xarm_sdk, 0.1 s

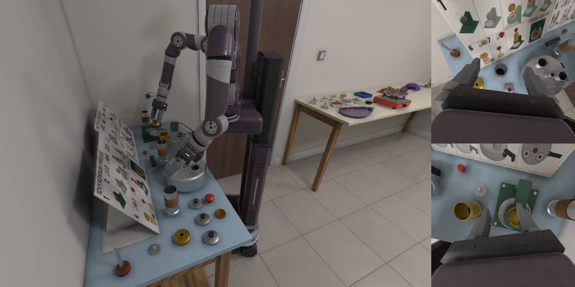R 481 -177 139, 32 27 -91, 72 -69 4, 56. L 244 446 253, 65 -10 -76, -20 -98 -4, 94. Base. Camera 104 1021 690, -1 -86 -52, -100 0 2
right.set_servo_cartesian([481.1, -177.1, 139.5, 177.2, -24.5, 47.6])
right.set_gripper_position(503)
left.set_servo_cartesian([244.2, 445.8, 253.1, -177.2, -40.7, -13.3])
left.set_gripper_position(850)
base.move(0.0, 0.0, 0.0)

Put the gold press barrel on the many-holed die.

right.set_servo_cartesian([470.4, -152.1, 140.1, 176.1, -20.1, 57.0])
left.set_servo_cartesian([244.2, 445.7, 253.2, -177.2, -40.8, -13.4])
base.move(0.2, 0.1, 0.0)
